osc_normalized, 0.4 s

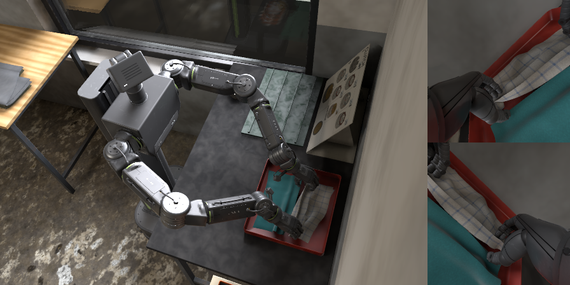R 696 -142 23, 5 0 -100, 100 7 5, 35, tips 13 16 104, 17 63 105, 3 63 105, -11 63 102, -23 65 91. L 694 44 25, 5 0 -100, -100 -7 -5, 35, tips 12 -16 104, 18 -64 105, 3 -63 105, -11 -64 102, -23 -65 92. Base. Camera 851 -691 1422, -34 47 -81, 90 42 -14

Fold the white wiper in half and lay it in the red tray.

[0.000, 0.000, 0.000, 0.000, 0.000, 0.000, 0.49, 0.000, 0.029, 0.000, 0.000, -0.033, 0.000, 0.000, -0.042, 0.000, 0.000, -0.049, 0.000, -0.001, -0.044, 0.000, 0.000, 0.000, 0.000, 0.000, 0.000, 0.000, 0.49, 0.000, -0.029, 0.000, 0.000, 0.041, 0.000, 0.002, 0.041, 0.000, 0.000, 0.035, 0.000, -0.001, 0.040, 0.000, 0.000, 0.000, 0.000]
